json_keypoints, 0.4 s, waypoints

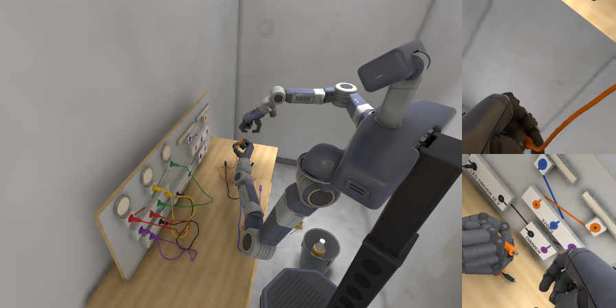R 607 -75 218, 6 -4 -100, 68 74 1, 11, tips 17 29 106, 17 65 108, 7 43 74, -10 40 66, -21 39 60. L 606 15 206, 96 -10 27, 10 100 0, 0, tips 17 -41 105, 19 -51 108, 6 -45 62, -10 -43 56, -22 -42 51. Base. Camera -124 721 878, 59 -54 -59, -66 -75 2
{"right": {"points": [599.7, -69.6, 337.5, 596.1, -86.3, 217.7, 616.9, -63.7, 217.9], "thumb": [17.4, 28.5, 106.0], "index": [17.5, 65.2, 107.5], "middle": [6.6, 43.3, 74.0], "ring": [-9.8, 40.3, 66.1], "little": [-21.4, 38.8, 59.6]}, "left": {"points": [490.8, 26.3, 172.8, 606.7, 24.7, 205.6, 604.7, 4.8, 205.6], "thumb": [16.6, -40.8, 105.4], "index": [19.3, -50.5, 107.7], "middle": [6.4, -44.8, 62.5], "ring": [-9.7, -42.8, 55.8], "little": [-21.8, -41.7, 51.0]}, "base": [0.0, 0.0, 0.000]}

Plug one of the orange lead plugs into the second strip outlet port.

{"right": {"points": [599.7, -89.4, 343.5, 596.0, -106.1, 223.7, 616.9, -83.5, 223.9], "thumb": [17.5, 28.7, 106.4], "index": [17.4, 65.0, 107.5], "middle": [6.6, 43.4, 74.2], "ring": [-9.8, 40.4, 66.2], "little": [-21.2, 38.8, 59.6]}, "left": {"points": [466.1, 6.0, 195.7, 584.6, 0.7, 216.1, 582.0, -19.1, 216.1], "thumb": [17.8, -45.0, 103.3], "index": [20.3, -44.9, 104.1], "middle": [6.3, -44.1, 63.1], "ring": [-10.2, -42.4, 56.0], "little": [-21.2, -40.9, 51.6]}, "base": [0.0, -0.1, 0.000]}
